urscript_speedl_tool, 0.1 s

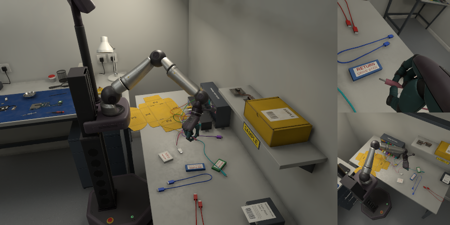R 104 853 1076, 12 98 -13, -75 0 -66, 0, tips 17 37 105, 19 56 107, 6 45 63, -10 42 56, -22 42 51. Base. Camera 1819, -2 53 85, 100 4 0

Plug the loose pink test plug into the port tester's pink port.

speedl(in_tool([-0.091, -0.158, -0.090, 0.15, 0.06, -0.62]), a=5)
rq_move(255)
set_thumb([0.000, 0.000, 0.000])
set_index([0.000, 0.000, 0.000])
set_middle([0.000, 0.000, 0.000])
set_ring([0.000, 0.000, 0.000])
set_little([0.000, 0.000, 0.000])
set_base([0.000, 0.000, 0.00])
